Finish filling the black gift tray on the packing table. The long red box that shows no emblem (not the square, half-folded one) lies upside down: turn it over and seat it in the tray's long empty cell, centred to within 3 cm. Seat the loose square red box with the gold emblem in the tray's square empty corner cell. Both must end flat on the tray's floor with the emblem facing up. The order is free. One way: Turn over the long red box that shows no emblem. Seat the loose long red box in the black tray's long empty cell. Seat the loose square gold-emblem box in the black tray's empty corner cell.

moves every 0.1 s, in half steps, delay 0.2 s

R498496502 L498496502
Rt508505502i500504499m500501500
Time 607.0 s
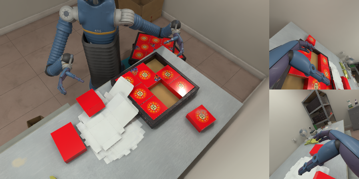C556 R410763426568524430431488429116t515473639i523611642m506611642r489611637e322845527 L582759515440513421422470555116t515527639i523389642m506389642r489389637e583836653

Rt539529504i501518493m500510500r500505499
Rt567567490i502529487m499533495r498520496
Rt563600465i503540475m499542490r495534488
Rt517611446i502525483m498542482r493540480
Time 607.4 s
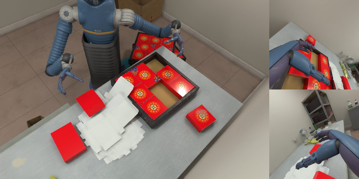C556 R410763426568524430431488429111t556501642i524628636m506625642r489619636e322845527 L582759515440513421422470555116t515527639i523389642m506389642r489389637e583836653

Rt483581455i501513489m499526483r495526484
Ri501508491m499515487r497513490
Rm500507492r499506493
Rt490506498
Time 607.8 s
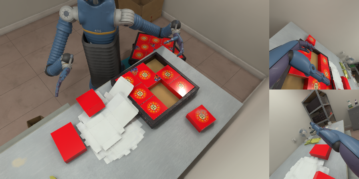C556 R410763426568524430431488429033t572614586i526656616m504668622r482658617e322845527 L582759515440513421422470555116t515527639i523389642m506389642r489389637e583836653

Lt508495502i500496499m500499500
Rr500501499 Lt539472504i501482493m500490500r500495499
Lt567433490i502471487m499466495r498480496
Lt563400465i503460475m499458490r495466488
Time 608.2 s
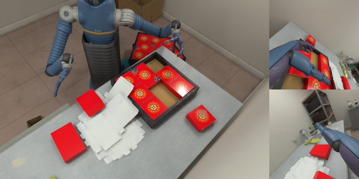C556 R410763426568524430431488429031t562620584i527660611m504672618r482662612e322845527 L582759515440513421422470555116t528520642i523383640m506386642r489387637e583836653

Lt517388446i502475483m498458482r493460480
Lt482419455i501487489m499474483r495474484
Li501492491m499485487r497487490
Lt485487494m500493492r499494493
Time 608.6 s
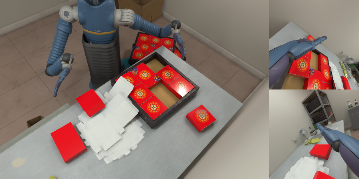C556 R410763426568524430431488429031t562620584i527660611m504672618r482663612e322845527 L582759515440513421422470555039t581395591i526346618m504335625r483344619e583836653

Lt493495498
R500496496 L508490500t494496499
R504496488 L524484497r500499499
R507494478500498500500 L542474491502500504500
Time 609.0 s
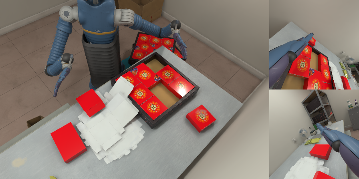C556 R410763425568524430431488429031t562620584i527660611m504672618r482663612e322844526 L583759514440513421422470555032t564381584i527340611m504328618r482338612e584836653

R509494472500496500500 L554464486502500510500
R505494468500492500500 L561450478507500518500
R501498464502488500500e486482488 L567436470511502530500
R493498464502482500500 L567428464513502540500
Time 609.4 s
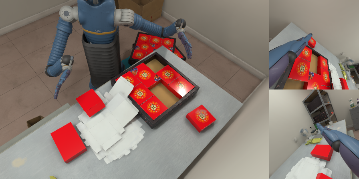C556 R412763419570524433433488426031t562620584i527660611m504672618r482663612e324843524 L594752511439510422425463554031t562380584i527340611m504328618r482337612e591830647

R485500466502476500500 L561430460517502548500
R477504471504470500500 L553436458517502550500
R469506471506466502500 L547442459517500550500e547432457
R463508471508466502500 L541452459517500552500e539436461
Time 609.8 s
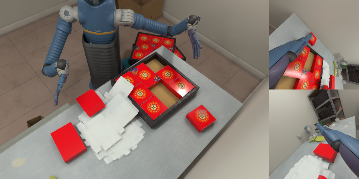C556 R411764412580526446447489416031t562620584i527660611m504672618r482662612e315837523 L607738503435498424443434550031t562380584i527340611m504328618r482337612e605814635

R457510471510466500500 L537458455517502552500
R453514471510466500500 L531468451515502552500
R449518469510466502500 L522476447515502552500
R443520470512466502500 L512486446515502552500
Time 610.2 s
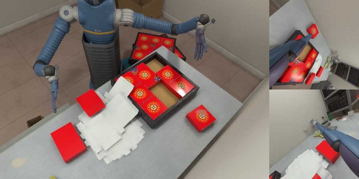C556 R404767407590530469469495405031t562620584i527660611m504672618r482662612e300825524 L616729493438483423474412541031t562380584i527340611m504328618r482337612e612802627

R439520468514468500500 L502494442515504552500
R437524468516468500500 L488504436513504552500e511476478
R437526468518470499500 L474514431514502554500e509478480
R433528466518470497500 L456524429513502552500e507484482
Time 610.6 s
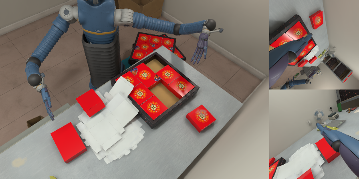C556 R394771402595532492490503401031t562620584i527660611m504672618r482662612e294818523 L618727481444470422506405532031t562380584i527340611m504328618r482337612e615797621

R433526466520472497500 L440530430511502546500
R433530466522472497500 L426536432507502540500
R435528466522474495500 L416536436505502536500
R437532464522476493500 L408536441505504530500
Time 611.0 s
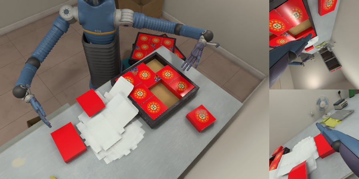C556 R378779394594529520515520403031t562620584i527660611m504672618r482662612e298811516 L607734463458457420544413523031t562380584i527340611m504328618r482338612e617794616

R441532464522478493500 L402538445505504524500
R447530466522480493500 L396536447503502520500e507480476
R453528467522484491500 L394536449500502516500e509472474
R461524471520486491500 L391534451500504514500
